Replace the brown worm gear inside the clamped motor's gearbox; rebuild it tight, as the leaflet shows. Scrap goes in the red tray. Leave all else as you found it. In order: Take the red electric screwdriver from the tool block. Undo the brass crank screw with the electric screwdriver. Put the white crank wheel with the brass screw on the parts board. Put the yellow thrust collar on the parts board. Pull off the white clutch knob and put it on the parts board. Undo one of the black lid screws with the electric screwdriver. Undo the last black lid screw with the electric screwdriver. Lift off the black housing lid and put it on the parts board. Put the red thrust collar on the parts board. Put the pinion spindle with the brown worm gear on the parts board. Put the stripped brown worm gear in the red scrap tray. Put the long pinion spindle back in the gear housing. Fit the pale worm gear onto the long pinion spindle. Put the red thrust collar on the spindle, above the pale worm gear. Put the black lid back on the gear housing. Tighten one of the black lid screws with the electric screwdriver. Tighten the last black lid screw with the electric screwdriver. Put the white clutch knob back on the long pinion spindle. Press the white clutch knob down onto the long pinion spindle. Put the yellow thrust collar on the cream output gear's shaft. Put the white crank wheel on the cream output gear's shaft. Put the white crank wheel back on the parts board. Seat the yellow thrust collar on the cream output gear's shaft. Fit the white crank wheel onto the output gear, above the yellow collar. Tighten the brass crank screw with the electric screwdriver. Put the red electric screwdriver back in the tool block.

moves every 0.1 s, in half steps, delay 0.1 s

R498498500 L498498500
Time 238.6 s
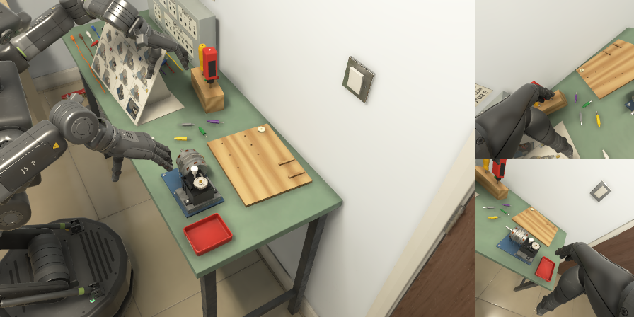C546 R453681412500600500588500547096t515488623i521606624m504606625r487607622l472604602e378650346 L456686517500600500412500453096t515512623i521394624m504394625r487393622l472396602e384659565

R496492501e505504495 L496492501
R494478501e514504487 L496478499e507506495
R494460499502500498500e521496482 L494458499500500498500e508504490
R496448499e525482481 L494446499e509496484
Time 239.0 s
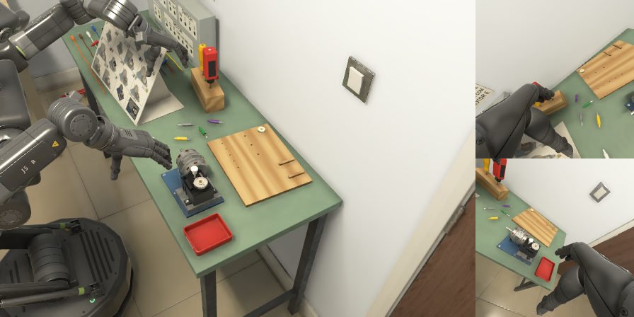C546 R453679412500600500588500547096t515488623i521606624m504606625r487607622l472604602e379651345 L456684517500600500412500453096t515512623i521394624m504394625r487393622l472396602e385659564

R496438501e526472485 L496436501502500498500e505482481
R496446501e522468490 L496448501e503480481
R498454502e517468491 L498456502e499478484
R498460502e515466491 L498462502e497476486
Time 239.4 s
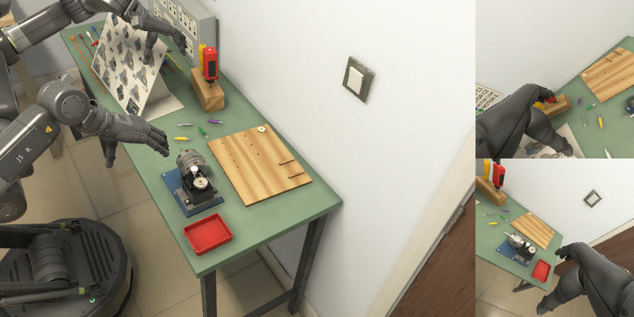C546 R452668412501600501588499547096t515488623i521606624m504606625r487607622l472604602e384646342 L455673517501600501412501453096t515512623i521394624m504394625r487393622l472396602e386657561

R498454502e515462493 L500456502e499474484
R498452502e515462493 L498454502e501474482
R501450504e517462495 L498452502e501474482
R501454504498500500500e517464495 L500456502498500500500e503478481
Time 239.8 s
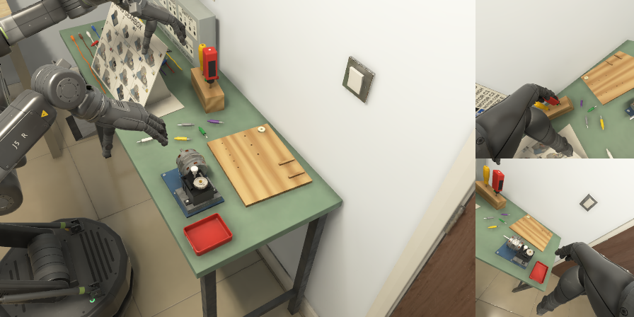C546 R452659412501600501588499547096t515488623i521606624m504606625r487607622l472604602e387638341 L455664517501600501412501453096t515512623i521394624m504394625r487393622l472396602e385652558

R501460504e517468495 L503464504e505484481
R501474504e515480495 L501478504500500502500e505498483
R501488504e513498495 Le507510484
R500498502 L500500502
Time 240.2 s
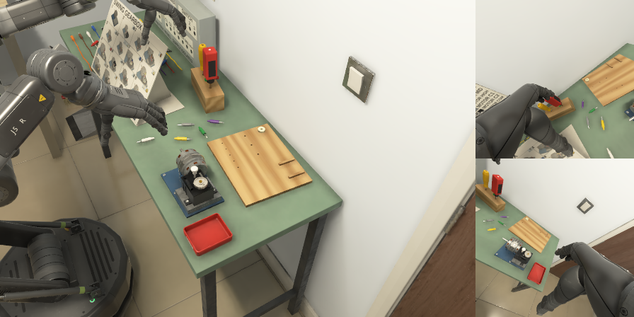C546 R453653412500600500588500547096t515488623i521606624m504606625r487607622l472604602e390632340 L456658517500600500412500453096t515512623i521394624m504394625r487393622l472396602e386649555

hold
R498496502500500500500 L498496502
hold
hold
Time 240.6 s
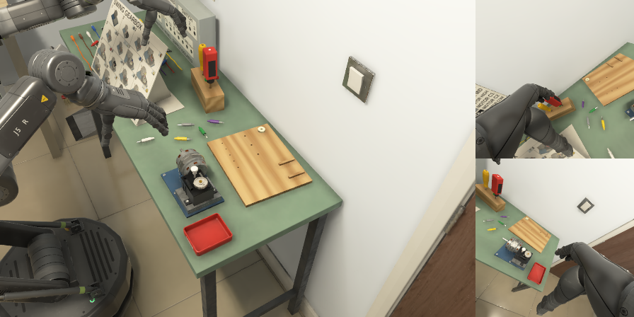C546 R453653412500600500588500547096t515488623i521606624m504606625r487607622l472604602e391633340 L456658517500600501412500453096t515512623i521394624m504394625r487393622l472396602e386651554

L488500510498498500500e490496514
L478502524498496500500e479490530
L462506546500492500500e463484552
L450508558500490500500e453480562
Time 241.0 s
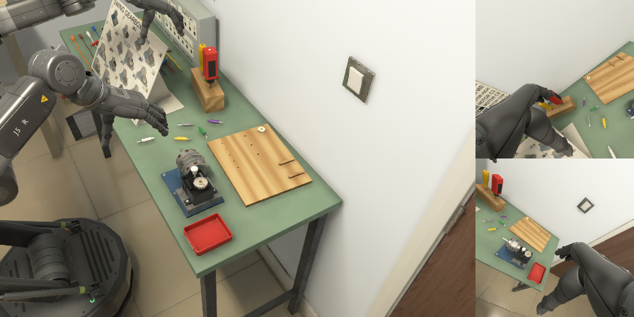C546 R453653412500600500588500547096t515488623i521606624m504606625r487607622l472604602e391632340 L454659520500600500412500452096t515512623i521394624m504394625r487393622l472396602e384650557

L436512573500486500500e436472573
L428514583500486500500e418464581
Re500502498 L423512590500484500500e403458579
L421514590498484500500e398464572
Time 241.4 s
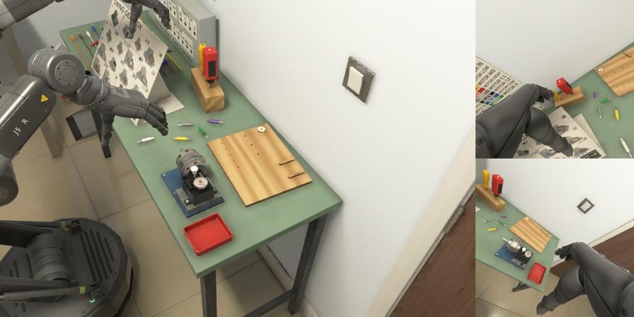C546 R453653412500600500588500547096t515488623i521606624m504606625r487607622l472604602e391633340 L441662535501600501417501444096t515512623i521394624m504394625r487393622l472396602e372645571

L423516588498484500500e404488563
L423516588500484500500e412508553
L423516590500484502500e414522549
L423516590500484502500e412522541
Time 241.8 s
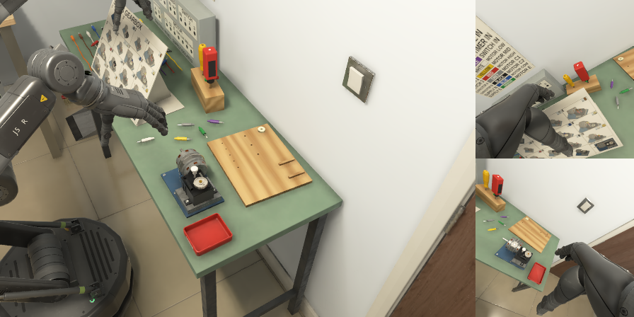C546 R453653412500600500588500547096t515488623i521606624m504606625r487607622l472604602e391633340 L426665552501600500424501435096t515512623i521394624m504394625r487393622l472396602e352642585

L423518590500484502500e405522538
L423516590500484500500e402520533
L425516589500484500500
L423516590500484500500
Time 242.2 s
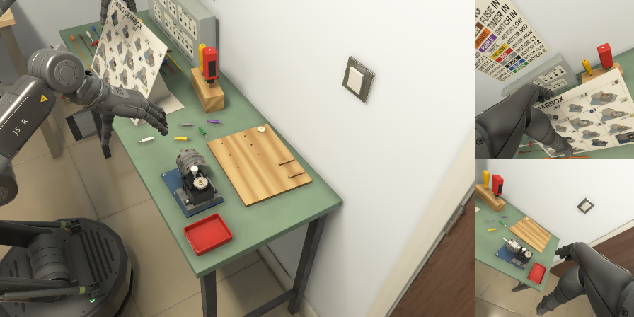C546 R453653412500600500588500547096t515488623i521606624m504606625r487607622l472604602e391633340 L411668569501600500432500427096t515512623i521394624m504394625r487393622l472396602e334646592

L423516590500484502500
L423516590500484502500
L425518589498484500500
L425518589498484500500
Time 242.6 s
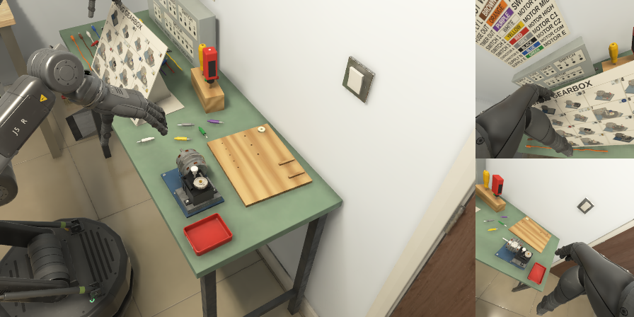C546 R453653412500600500588500547096t515488623i521606624m504606625r487607622l472604602e391633340 L395672586500600500440500420096t515512623i521394624m504394625r487393622l472396602e314651595

L432514580500484500500
L442512570500486500500
L455510553500490500500
L467508541500494502500
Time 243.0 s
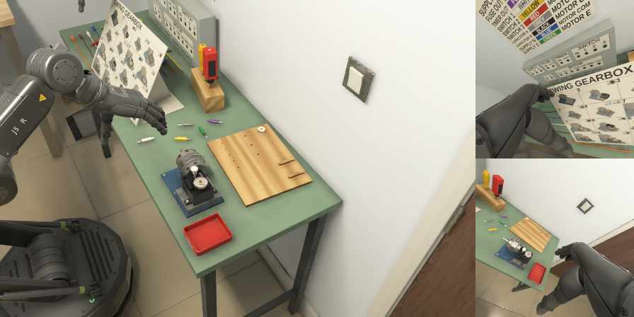C546 R453653412500600500588500547096t515488623i521606624m504606625r487607622l472604602e391633340 L382675601501600499448500415096t515512623i521394624m504394625r487393622l472396602e297654593

L482504524502496502500
hold
hold
hold
